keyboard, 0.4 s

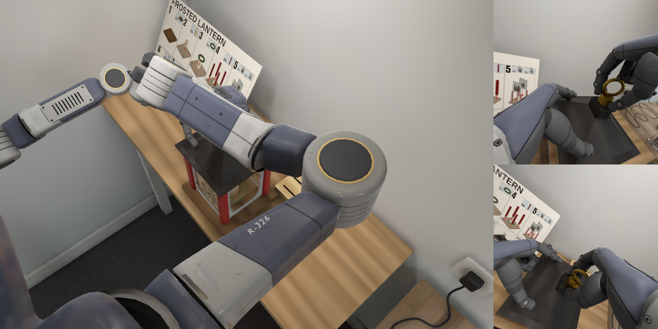R -42 599 497, 1 100 3, 77 -2 63, 25, tips 15 26 124, 24 66 125, 6 67 125, -11 43 56, -22 42 51. L -73 656 532, 56 55 -61, -77 8 -64, 96, tips 15 8 123, 24 -103 125, 6 -104 125, -10 -40 66, -22 -39 59. Base. Camera 900, 1 83 55, 100 -1 0

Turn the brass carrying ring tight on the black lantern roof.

R> z20 thumb 0 -4 0 index 0 5 0 middle 0 5 0 ring 0 -1 6 little 0 -1 6 L> x14
